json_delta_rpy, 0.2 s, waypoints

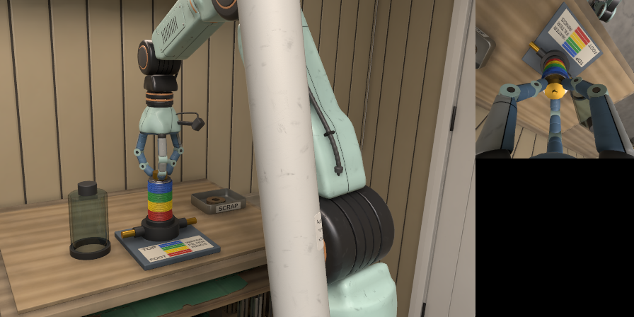R 441 -166 996, 0 0 -100, 18 98 0, 27, tips 0 -21 146, 19 10 146, -19 12 146. Base. Camera -232 549 1275, 53 -81 -24, -83 -55 4

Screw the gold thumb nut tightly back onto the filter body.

{"arm": {"position": {"x": 0.0, "y": 0.0, "z": 0.5}, "rotation": {"roll": -0.1, "pitch": 0.0, "yaw": -27.5}, "grip": 0.09, "thumb": {"thumb_x": 0.0, "thumb_y": 14.4, "thumb_z": -6.4}, "index": {"index_x": -17.3, "index_y": -8.8, "index_z": -9.1}, "middle": {"middle_x": 17.0, "middle_y": -13.0, "middle_z": -10.0}}, "base": {"forward": -0.1, "left": 0.0, "turn_left": 0.0}}
